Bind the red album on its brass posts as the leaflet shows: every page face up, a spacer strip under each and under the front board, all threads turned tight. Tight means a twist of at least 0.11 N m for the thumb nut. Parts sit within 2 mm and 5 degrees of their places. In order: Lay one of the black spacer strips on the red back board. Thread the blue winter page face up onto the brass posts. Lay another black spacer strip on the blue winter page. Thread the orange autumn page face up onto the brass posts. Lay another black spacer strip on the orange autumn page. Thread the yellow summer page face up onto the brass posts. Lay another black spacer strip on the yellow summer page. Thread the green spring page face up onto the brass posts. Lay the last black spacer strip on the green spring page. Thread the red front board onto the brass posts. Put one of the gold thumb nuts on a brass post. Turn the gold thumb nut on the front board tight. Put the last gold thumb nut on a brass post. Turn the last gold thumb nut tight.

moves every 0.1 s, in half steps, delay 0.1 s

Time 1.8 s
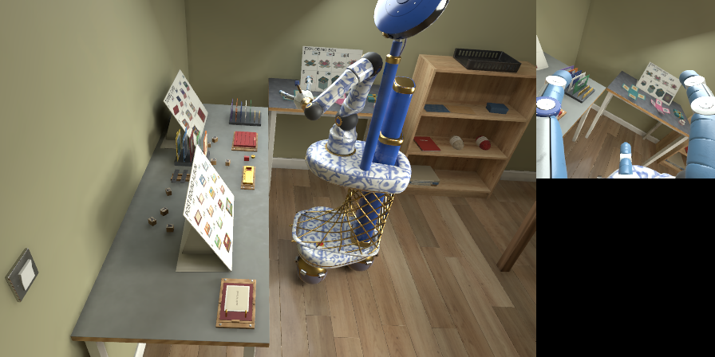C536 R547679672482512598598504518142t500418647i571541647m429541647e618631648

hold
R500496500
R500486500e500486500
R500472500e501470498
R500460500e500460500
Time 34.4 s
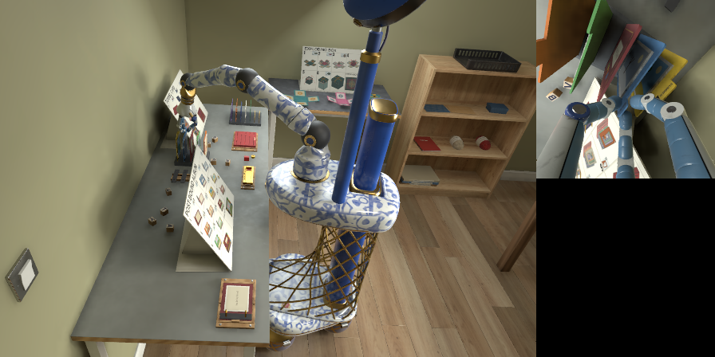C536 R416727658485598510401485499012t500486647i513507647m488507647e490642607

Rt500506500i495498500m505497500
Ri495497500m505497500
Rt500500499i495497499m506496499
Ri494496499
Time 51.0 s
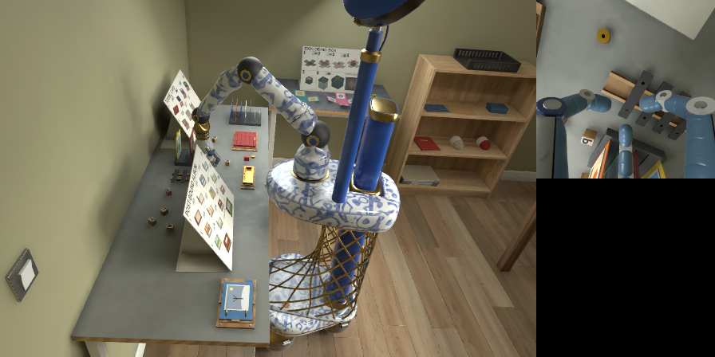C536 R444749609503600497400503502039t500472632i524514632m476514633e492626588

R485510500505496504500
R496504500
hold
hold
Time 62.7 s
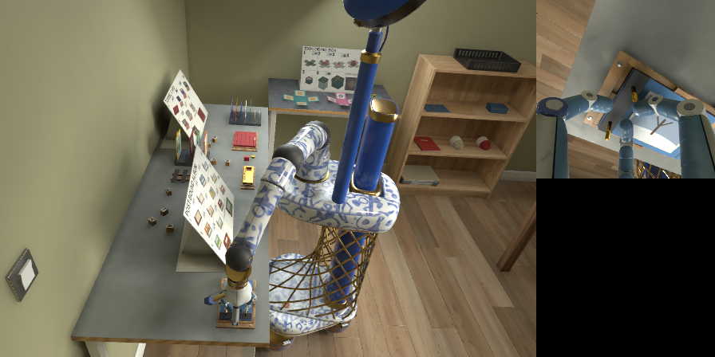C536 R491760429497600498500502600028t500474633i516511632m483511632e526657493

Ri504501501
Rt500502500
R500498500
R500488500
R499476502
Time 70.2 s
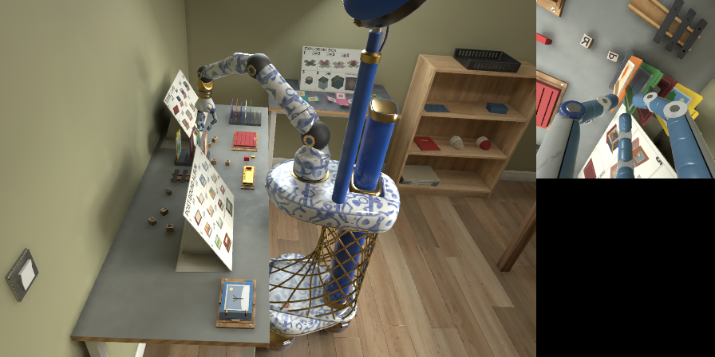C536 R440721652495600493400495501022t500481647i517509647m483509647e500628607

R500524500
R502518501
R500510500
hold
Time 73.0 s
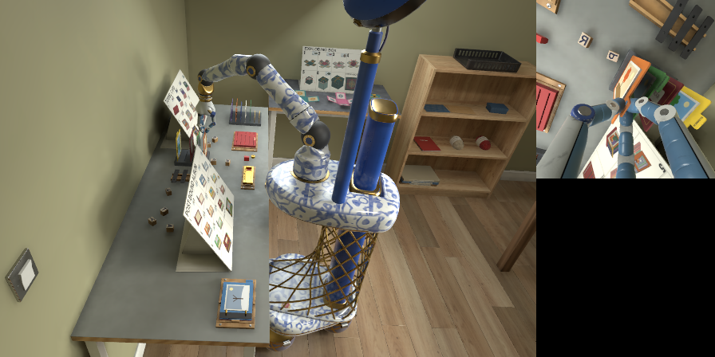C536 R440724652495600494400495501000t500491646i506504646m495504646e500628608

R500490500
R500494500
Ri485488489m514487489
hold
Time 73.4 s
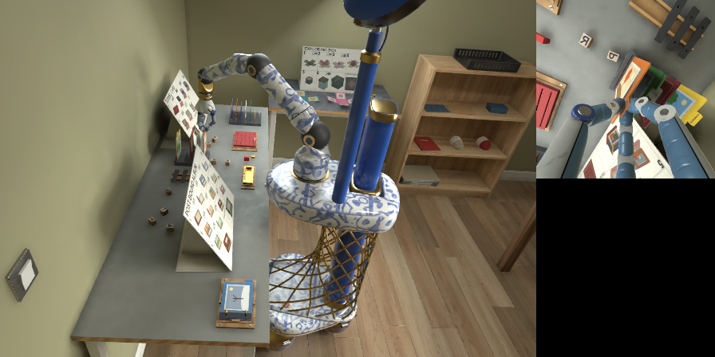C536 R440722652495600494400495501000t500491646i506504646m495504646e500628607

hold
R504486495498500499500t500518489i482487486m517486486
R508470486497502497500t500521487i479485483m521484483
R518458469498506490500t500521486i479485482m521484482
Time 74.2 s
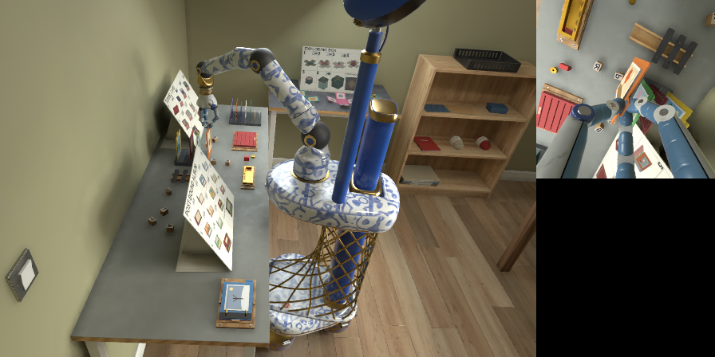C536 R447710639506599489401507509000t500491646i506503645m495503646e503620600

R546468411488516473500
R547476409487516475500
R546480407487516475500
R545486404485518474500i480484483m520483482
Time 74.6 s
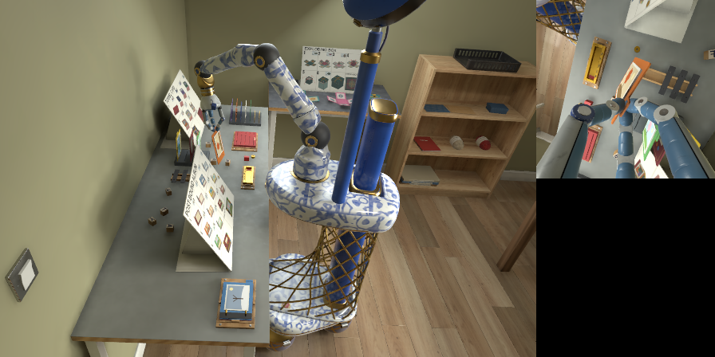C536 R457704620521596480405525519000t500491646i506503645m495503646e507613592

R543490403485518476500
R541496402484520477500
R541500402486520478500
R537502401486520478500
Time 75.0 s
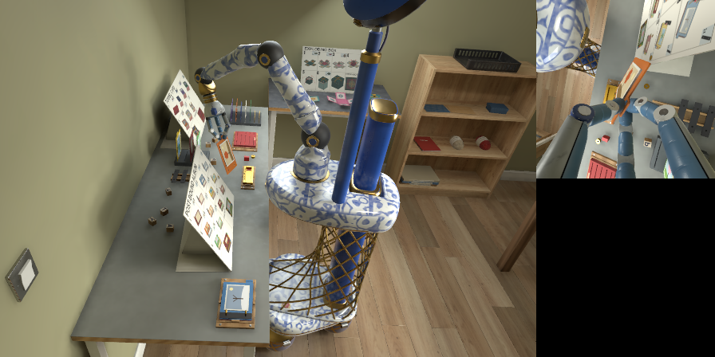C536 R467702598532589466414542529000t500491646i506503645m495503646e510609586

R533504401485520480500
R532508398484522482500
R529508399483522484500
R528510398483522484500
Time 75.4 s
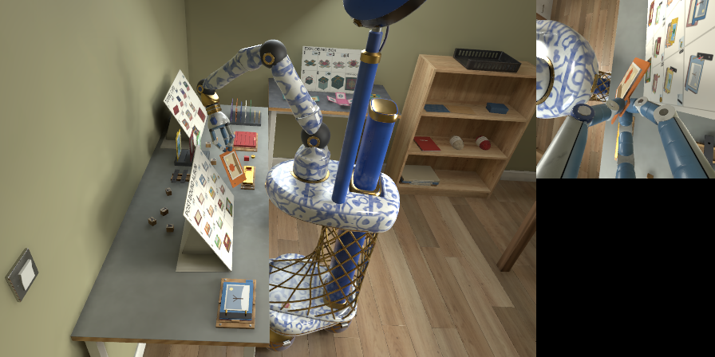C536 R474704576537580452426556536000t500491646i506503645m495503646e512607581

R526512398483524484500
R523512399485524485500t500522486m519483483
R524514397485524485500
R523516399484524486500
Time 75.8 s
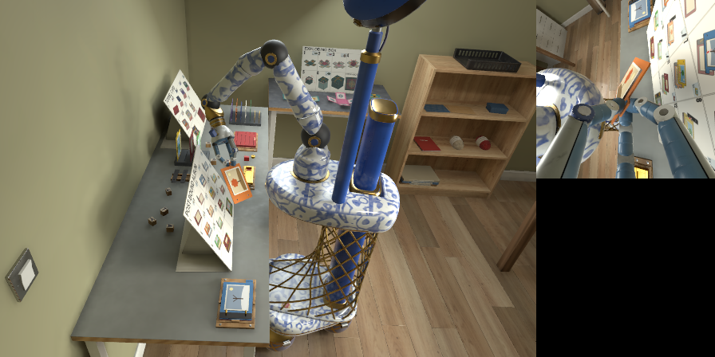C536 R479706553536569438440568541000t500491646i506503645m495503646e513606578

R523518399484524486500
R523520399485524485500
R521522398484526486500
R522526400484526486500
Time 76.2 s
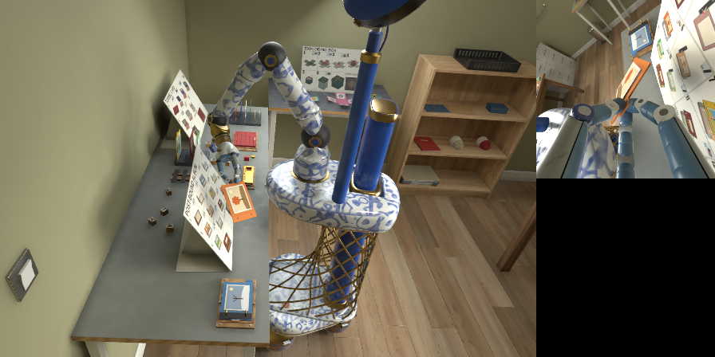C536 R484710531531558425455579542000t500491646i506503645m495503646e511606574

R525528399484524486500
R521530402486524487500
R520534401486524487500
R519540403484524486500
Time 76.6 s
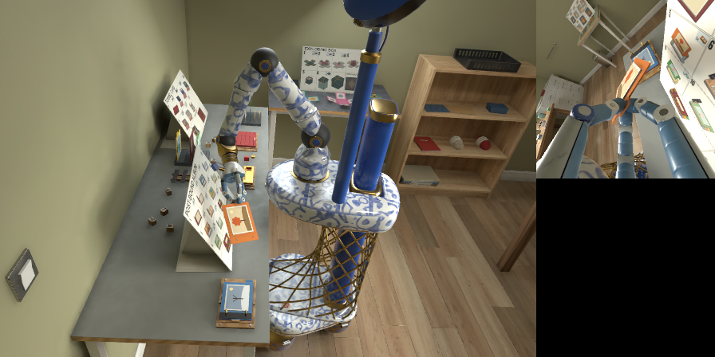C536 R488716508523546414471587540000t500491646i506503645m495503646e505611571

R520542406484524486500
R519548408483524488500i481484484m518482484
R518554410483524488500e435586460
R516562415485524489500
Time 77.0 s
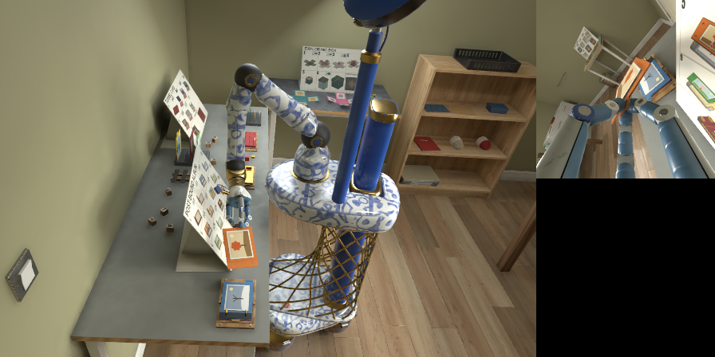C536 R492726487512534407486594532000t500491646i506503645m495503646e492623566

R517566422484526491500
R515566437485524494500
R512560453487522494500
R509546469491516496500t500521487i477487481m524486480
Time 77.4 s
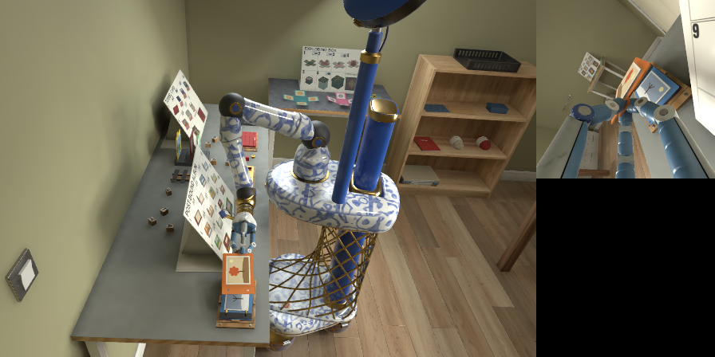C536 R495739471499522402497597522000t500491646i506503645m495503646e479646556

R508532482495510498500
R504518491496506498500
hold
hold
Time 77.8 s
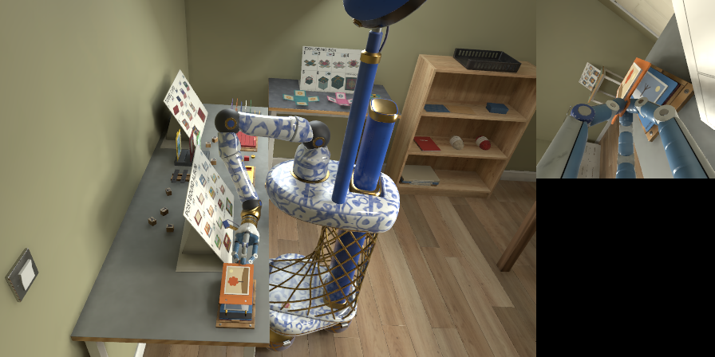C536 R496745468493518402500598518000t500492646i506504645m495504646e476660553

hold
R502504490
R503508479498500499500
R502510475
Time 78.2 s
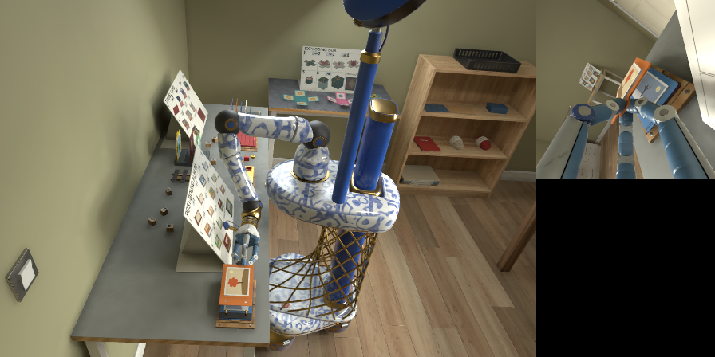C536 R497745466493518402500598518000t500492646i506504645m495504646e476660552

R503512477498500499500
R502512486
R501512494
R500512500
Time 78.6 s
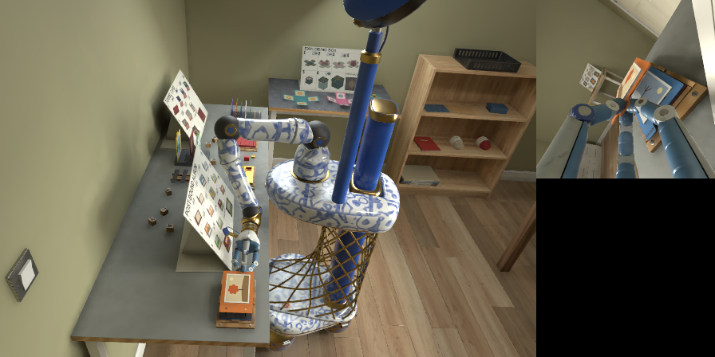C536 R497748462493516402501599516000t500492646i506504645m495504646e476665549

R502512501
R500516500
R500520500503500499500
R500520500504502500500
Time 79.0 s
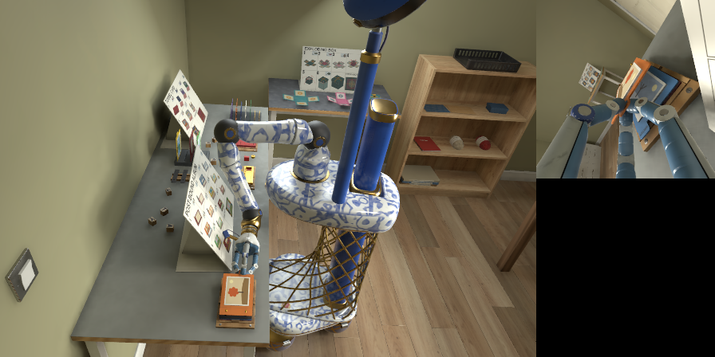C536 R497752462493517402501599517000t500492646i506504645m495504646e476668548

R500516500504502500500
hold
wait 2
R500500500
R500502500502500501500
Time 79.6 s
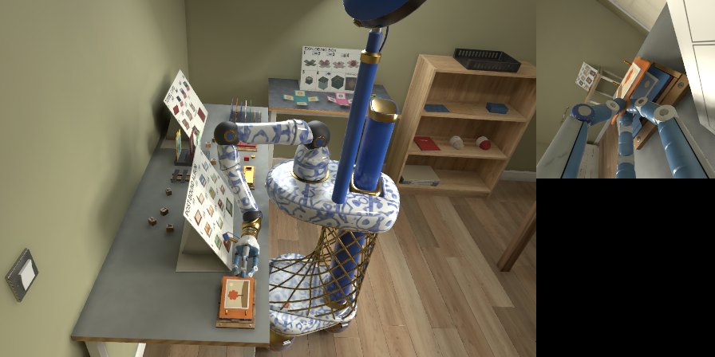C536 R497754462492519402501598519000t500492646i506504645m495504646e476669547

R499504502506500501500
R501506503513500499500
R501508503518500499500
R500510500515500500500
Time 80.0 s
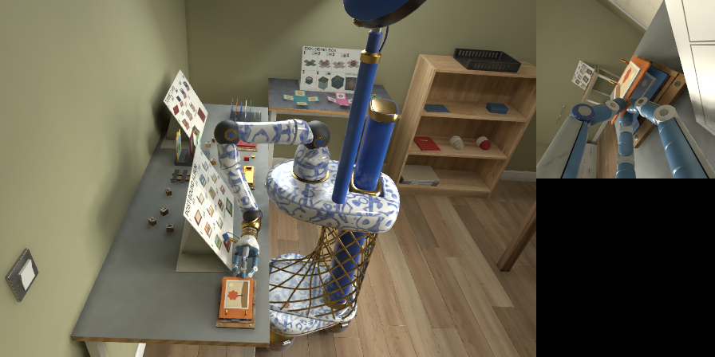C536 R497755462492524403501597524000t500492646i506504645m495504646e476667547

R500508500513500501500
R500504500509500500500t500518489i479487484m521487483
Rt500508495i490493492m510493492
Rt500497499i503501499m497501499
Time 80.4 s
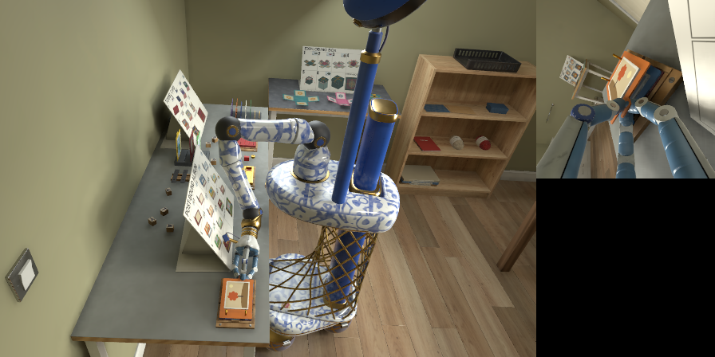C536 R497757462492533406501595533000t500492646i506504645m495504646e477663545

Rt500493501i507503501m492503501
Rt500493501i507503501
Rt500494501m493503501
Rt500498500m495503501
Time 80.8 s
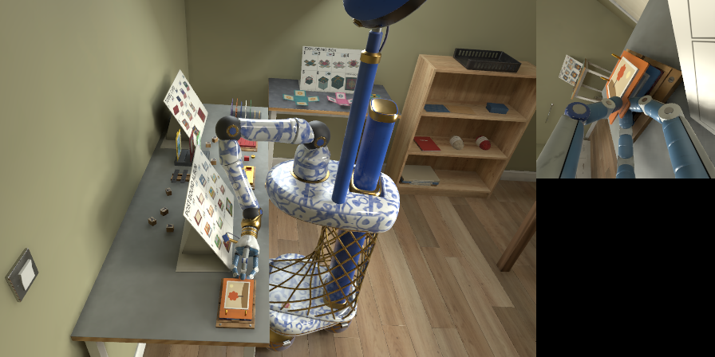C536 R497757462492533406501594533010t500486646i511507646m490506646e478663545

Rt500501500m495503501
R500500504
R501500512502500501500m496503502
R501500518504500502500
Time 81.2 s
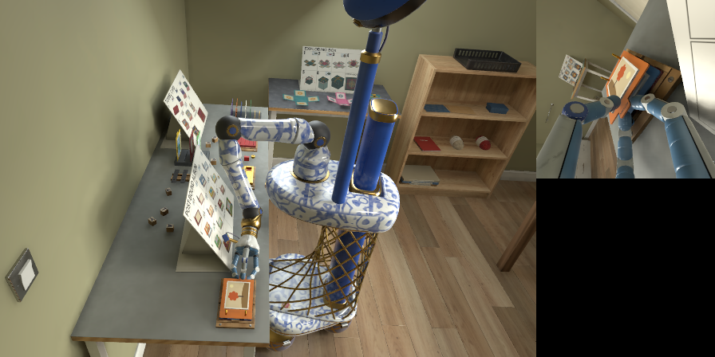C536 R497757463492533406501594533015t500484646i513508646m486507646e478662545

R498498523506500501500m499503501
R499484526509498500500
R499464526515498500500m501501500
R499446526522500501500m502499499
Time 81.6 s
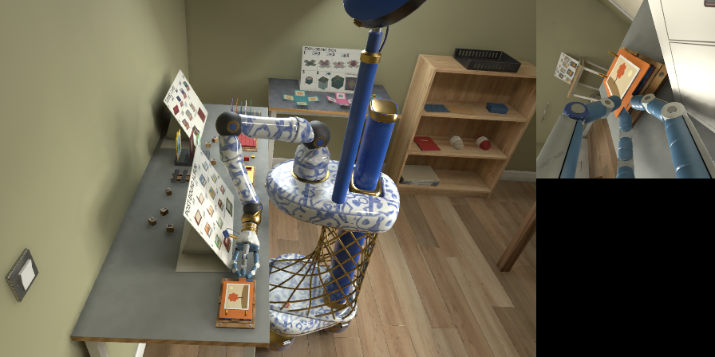C536 R497756468493537408501593537017t500485646i513508646m484509647e478658547

R499438526522500501500m502498499
R501444522520500500500
R499458517515500500500
R500476509509498500500
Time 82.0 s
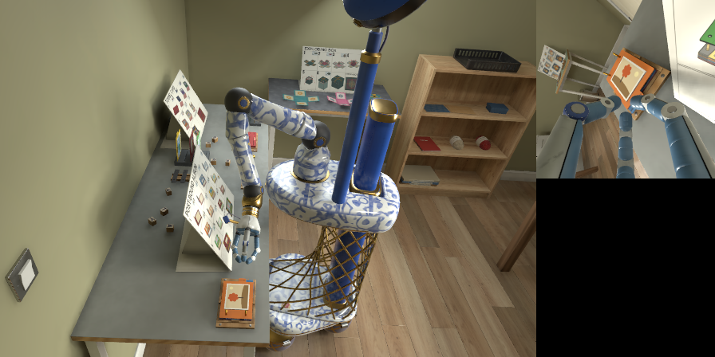C536 R497745474492551414501586551015t500485647i513508646m486508647e486636549

R501490503504498500500
hold
R500500500
hold
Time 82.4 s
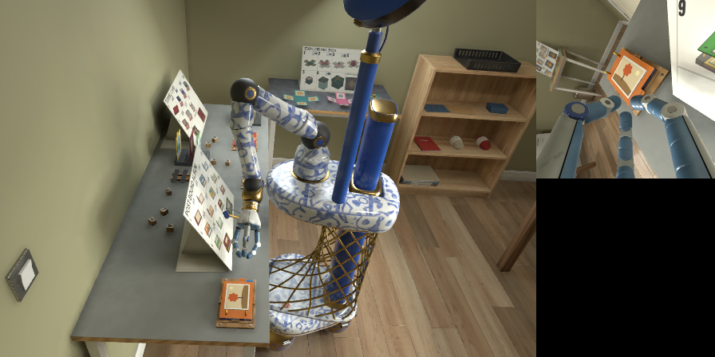C536 R497742475493555417500583555015t500485647i513508646m486508646e490630550

Rt500497501i503502501m498501501
Rt500481506i516509506m484509506
Rt500457506i537521506m463521506
Rt500445500i549528500m452528500
Rt500455494i542524494m458524494
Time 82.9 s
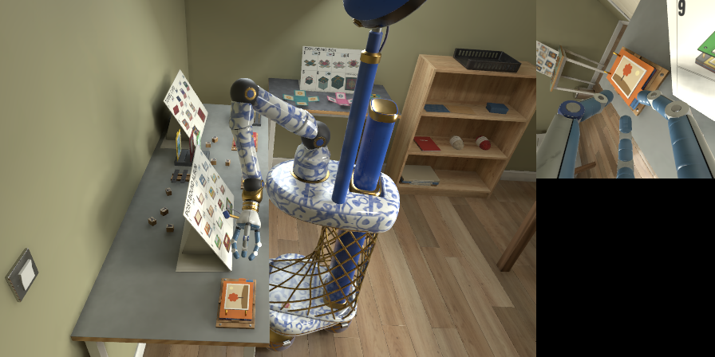C536 R497742475493555417500583555053t500464653i529517652m471517652e490630550

Rt500475494
Rt500489497
hold
Ri503502499
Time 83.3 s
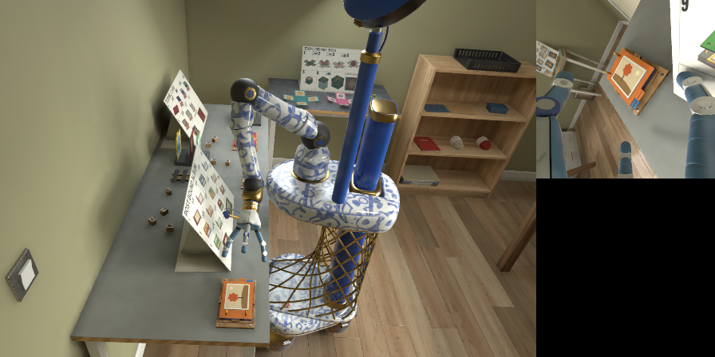C536 R497742475493555417500583555142t500419647i569539647m430540647e490630550

Ri503502499
R499496506500498500500t500507499i496498499m505497500
R500488515502494501500t500512500i490495500m510494500
R502476525504490502500t500511499i490494500m510494500
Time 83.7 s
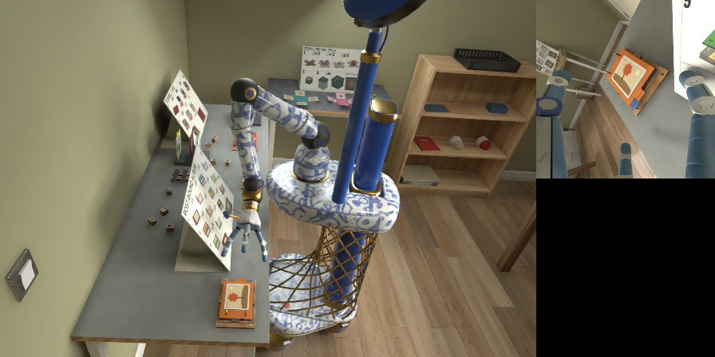C536 R497741475493555417500583555142t500419647i570540647m430540647e490630551

R504468535503484503500t500509500i490495500m510495500
R504460550504478506500t500506500i491495500m510495500
R500452568506472507500t500505500i491495500m510495500
R500452583507470510500t500505500i491494500m510494500
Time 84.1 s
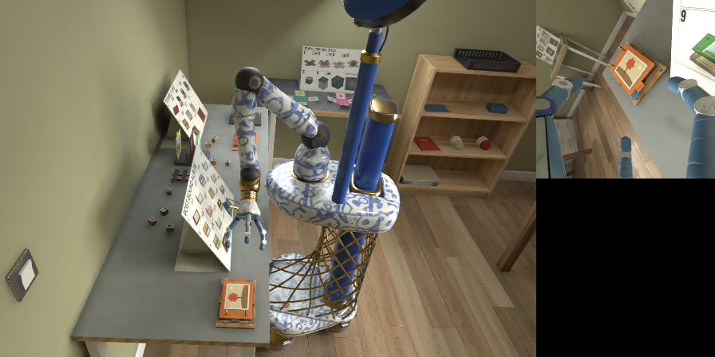C536 R497735483501557418491582557115t500433647i556533647m444533647e494621559

R496458592510468513500t500507500i491494500m510494500
R492464597511468514500t500508500i490494500m510494500
R486472601511470514500t500509499i490494499m510494498
R481480601511474514500t500508500i490494495m510494494
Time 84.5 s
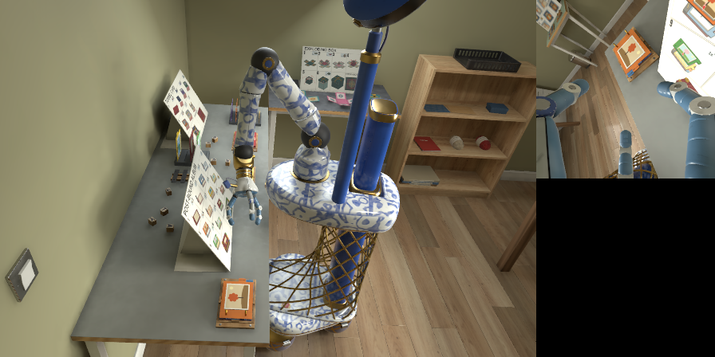C536 R496725503512563424470576558091t500441647i545526647m456526647e507609572

R479486602511476514500t500508500i490494491m510494490
R478488604512476516500t500508500i489494487m511494488
R478490604512476516500t500511496i490495491m509495492
R481494603513478515500t500512492i496498495m503498496
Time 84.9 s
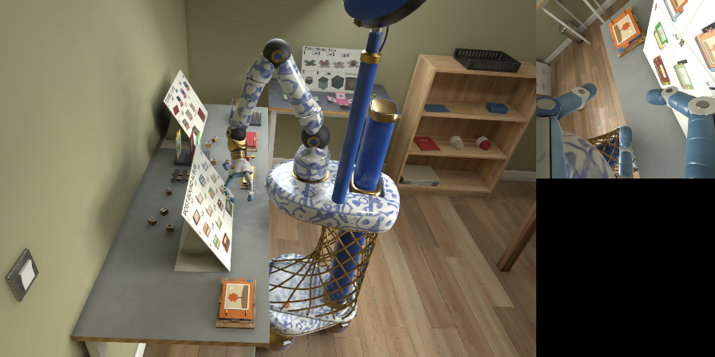C536 R493722523516570431454568557067t500450647i533519640m468518639e516604576

R482494606513478515500t500512489i497498499m502498499
R486494605513478515500t500512490i498499499m502499499
R488494606513478515500t500507497i496498498m504498498
R485496607513478515500t500503502i490494495m510494495
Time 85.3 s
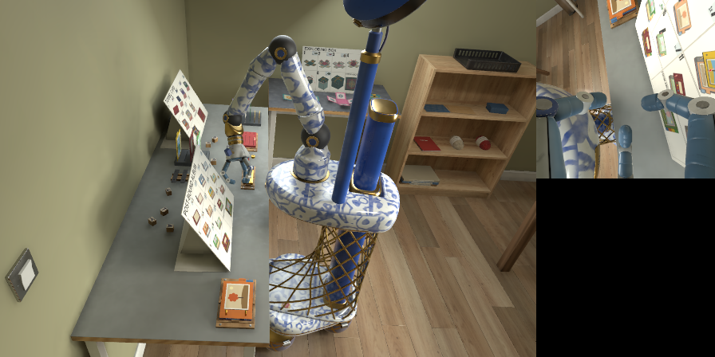C536 R489720549518579441435554554044t500468635i525515633m475515633e520602580

R483498606513478515500t500496502i500500501m500500501
R481502603513478515500t500500497i502501502m497501502
R473508600515478515500t500502496
R463514599518476514500t500500498i500500499m500500499
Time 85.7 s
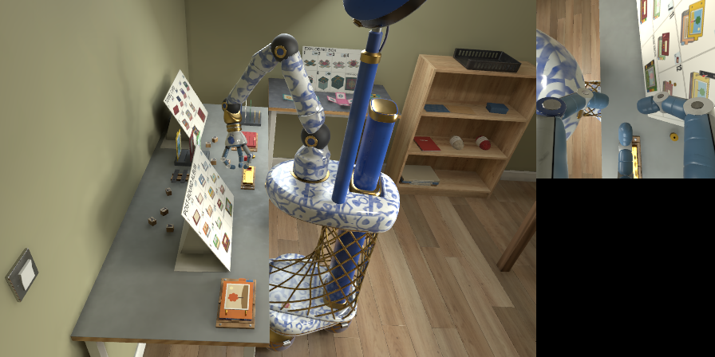C536 R486720570517585450424543548037t500469636i521512631m479512631e521602585

R452522593518476514500t500504498i493496496m508496496
R444530582516476514500t500502499i501501500m499501500
R434536574517476516500
R424540563517476516500
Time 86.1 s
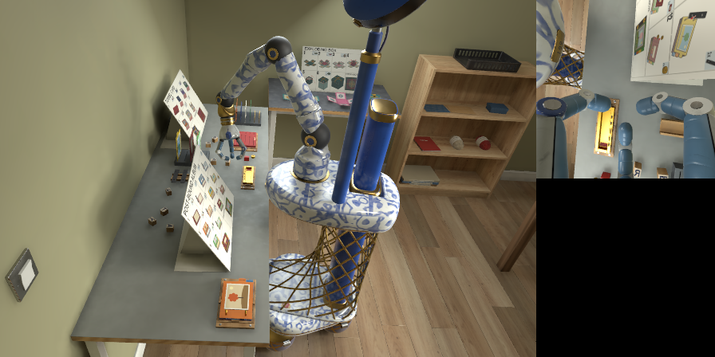C536 R476725593515592465411528536033t500472632i520511631m480511631e515607590

R420546552518476514500m498501501
R413550543518478514500
R411552533518478514500
R411554522518478514500
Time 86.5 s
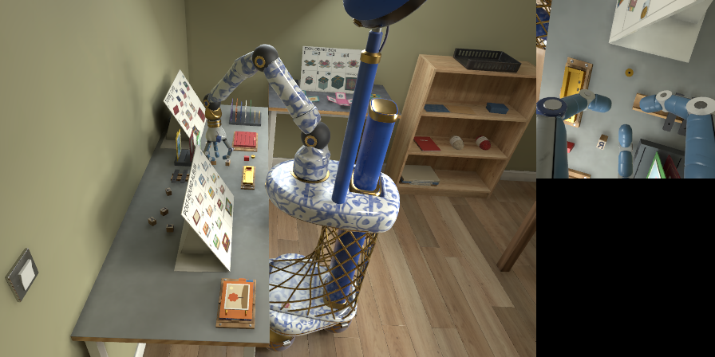C536 R459734606511597478404515522039t500472632i524514632m476514633e504616594

R409556512518478514500
R415554504518480513500
R426548500517482512500
R441536496513486510500
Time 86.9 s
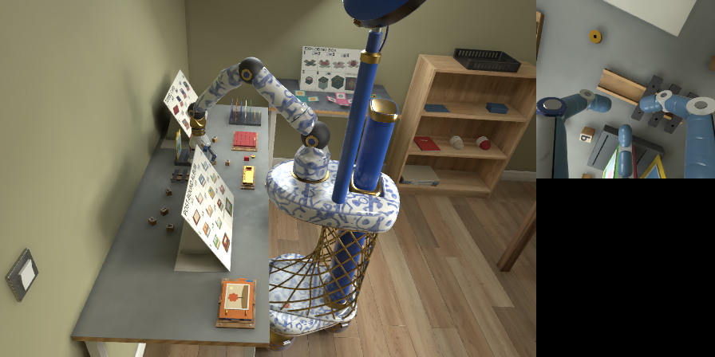C536 R440746610505600492400505507039t500472632i524514632m476514633e492628593

R459524495509490509500
R476514496507494505500
hold
R498502499501500503500
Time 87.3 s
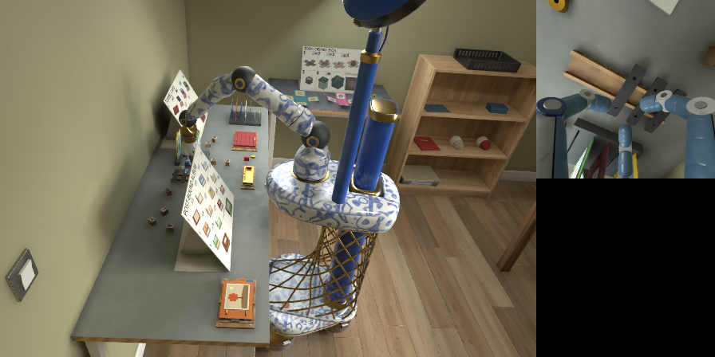C536 R430751609501600499400501499039t500472632i524514632m476514633e487635590

hold
hold
R498514499
R499530497502500501500
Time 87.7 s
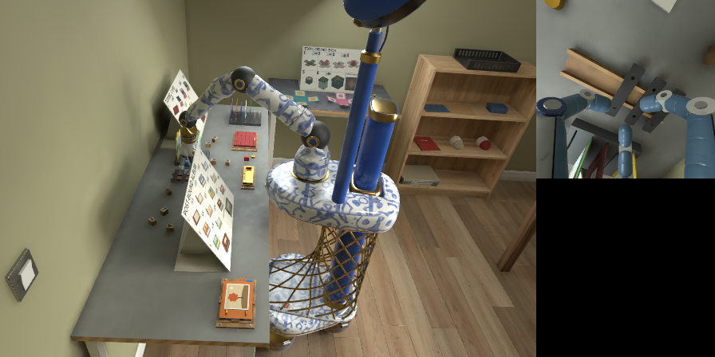C536 R430752609499600500400499499039t500472632i524514632m476514633e487635589

R499538497
R501538498502502501500
R500530500
R500520500
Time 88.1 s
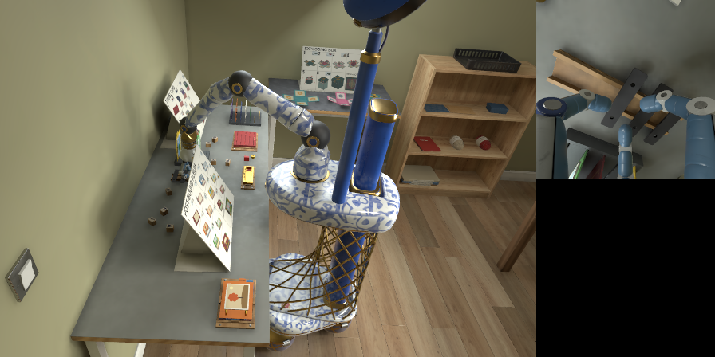C536 R429759609499600501400499500039t500472632i524514632m476514633e484639589

hold
hold
Rt500503500i498498500m503499500
Rt500505500i496497500m504498500
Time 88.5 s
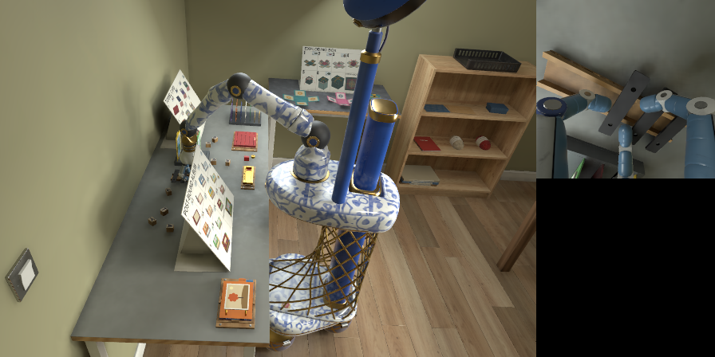C536 R429762609499600501400499500039t500472632i524514632m476514633e484641590

Rm504497500
Rt500503500i496498500m504497500
Rt500503500i496498500m504497500
Ri496498500m505498500
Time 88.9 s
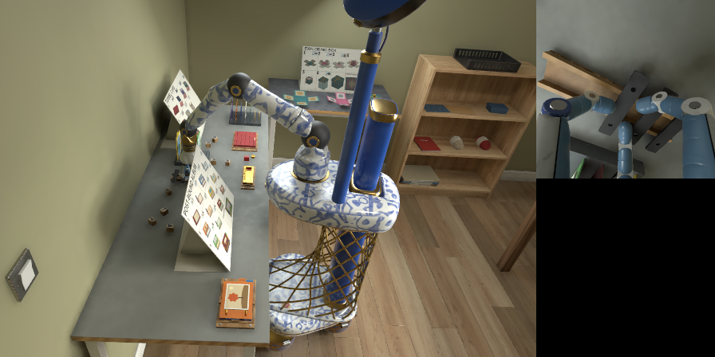C536 R429762609499600501400499500029t500478632i519511632m480511633e484641590

Rt500503500i496498500m505498500
Rt500498500i496497500m500500499
Ri496497500
Rt500501499i499499499m502498499
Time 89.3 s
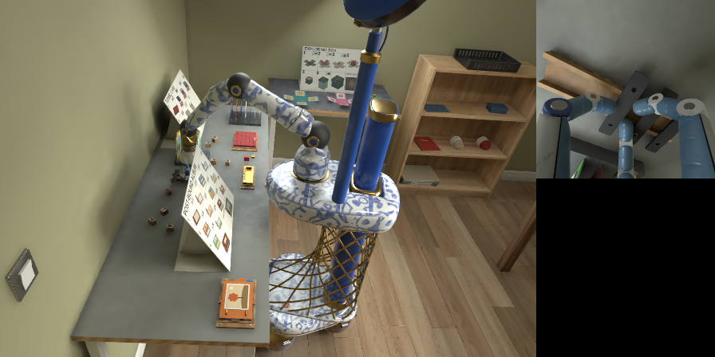C536 R429762609499600501400499500023t500478633i515509633m484510633e484641590

Rt500504499i498499498m505497499
hold
Ri499498498
Rm502497498
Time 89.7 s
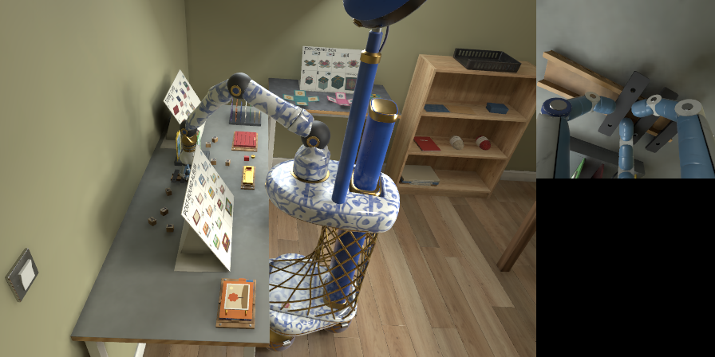C536 R429762609499600501400499500021t500478633i514509632m486509632e484641590

Ri499497499m501497499
Rt500504498m500497499
hold
R502502501
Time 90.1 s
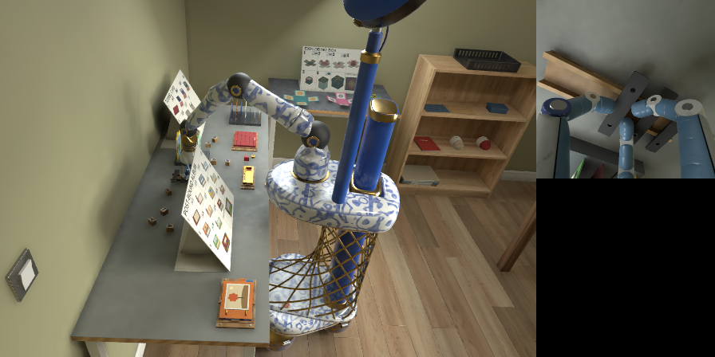C536 R429762609499600501400499500020t500478633i513509632m487509632e484641590

hold
Ri499498499m501497499
R500502500
hold
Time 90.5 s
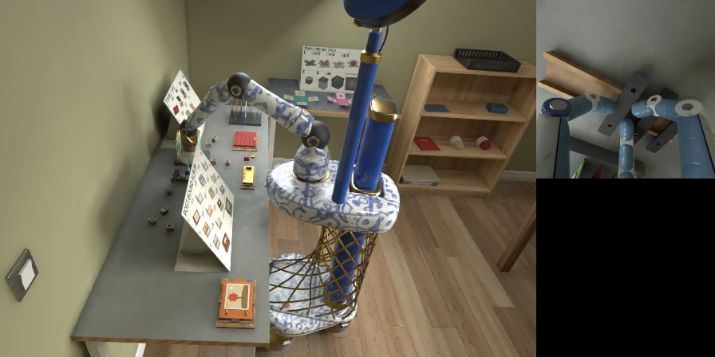C536 R429762609499600501400499500020t500478633i513510632m487510632e484641590

hold
R505486502
R514470504499502502500
R531450505498504504500
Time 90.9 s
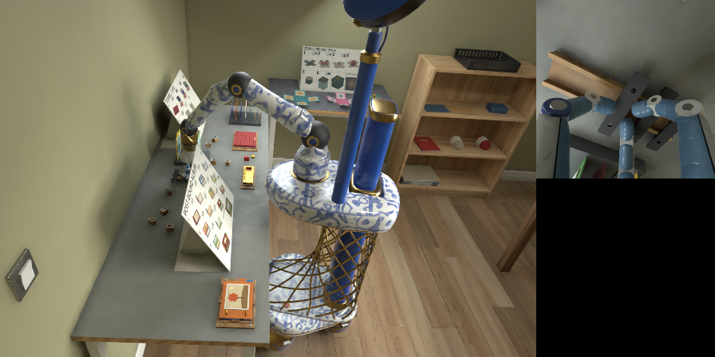C536 R430760609499600501400499500020t500478633i513510632m487510632e484640590

R548436506499508506500
R563428506499512508500
R575424503496514509500
R579426494496516509500
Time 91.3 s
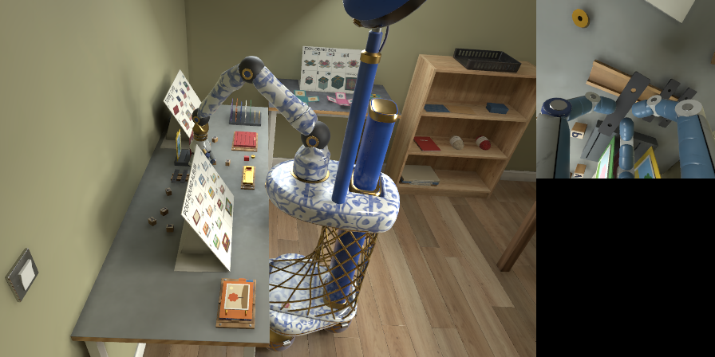C536 R441746610493600500401493507020t500478633i513510632m487510632e494625590

R580426483496518509500
R576430466497518507500
R572434451497520507500
R566440435498522505500
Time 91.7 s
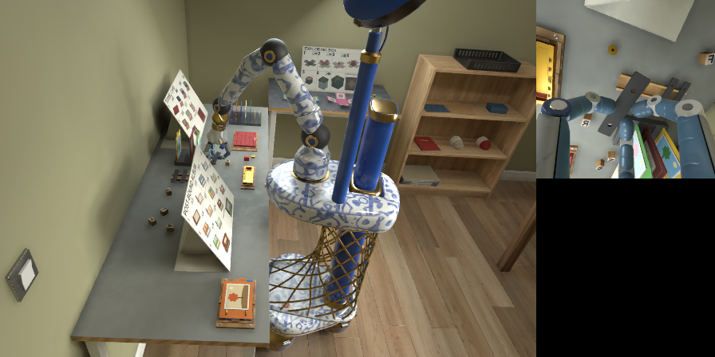C536 R458730605485599500403485521020t500478633i513510632m487510632e513607586

R556446422496522505500
R546456411496522505500
R540464406495522502500
R534472399493522501500
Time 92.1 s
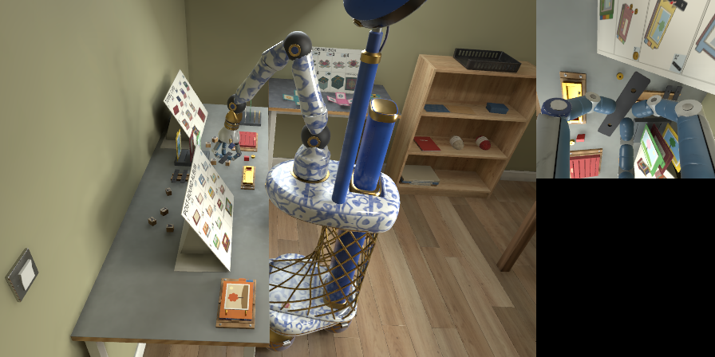C536 R469719588479598501409480537020t500478633i513510632m487509632e531597575

R527478394491522500500
R523486394492520499500
R518494394490520498500
R515502393487520499500
